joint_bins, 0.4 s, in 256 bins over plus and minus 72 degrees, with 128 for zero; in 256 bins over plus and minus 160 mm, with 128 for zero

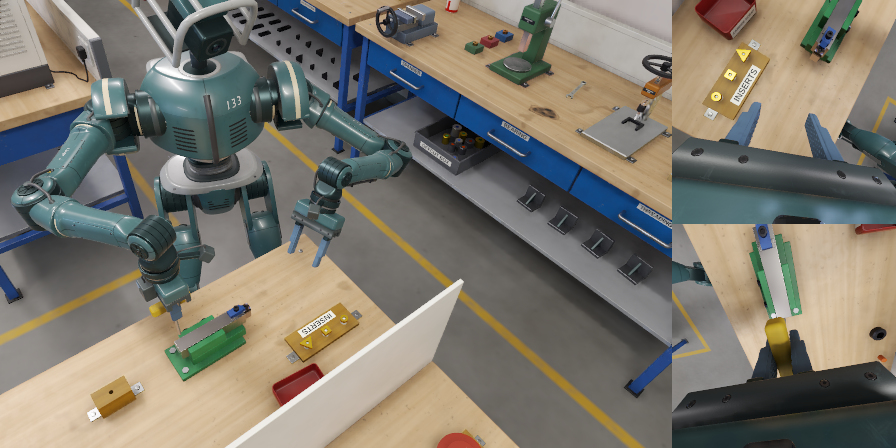R joints 91 27 -77 75 -93 103 117, 549 -150 195, 1 0 -100, 94 35 1, 16. L joints 49 51 -42 124 -107 83 7, 440 151 147, 32 -41 -85, -78 -63 1, 60. Torso joints 399. Base. Camera 1169 -73 1042, -65 26 -72, 31 95 7

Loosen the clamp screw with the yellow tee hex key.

131 112 123 133 133 125 150 0 128 128 128 128 128 128 128 138 129 128 128 128
